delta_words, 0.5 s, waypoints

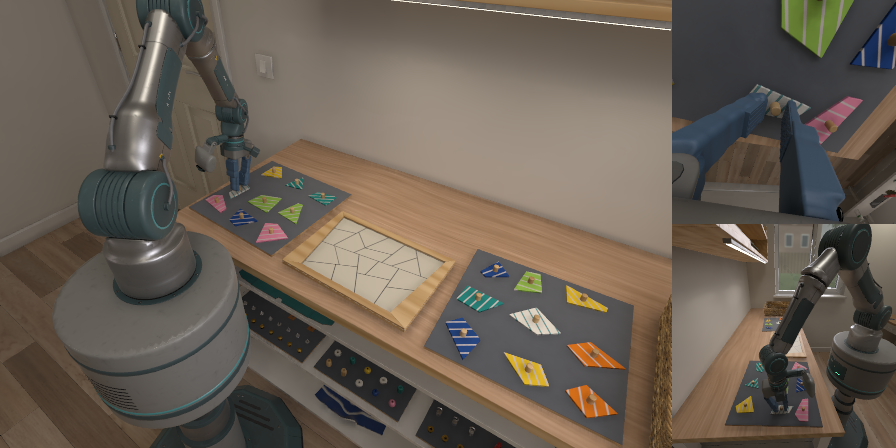R -333 707 1099, -9 99 -13, -52 -15 -84, 22. Base. Camera 1580, 0 62 78, 100 1 0

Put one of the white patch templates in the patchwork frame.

R down 10 tipaway 0 close 13
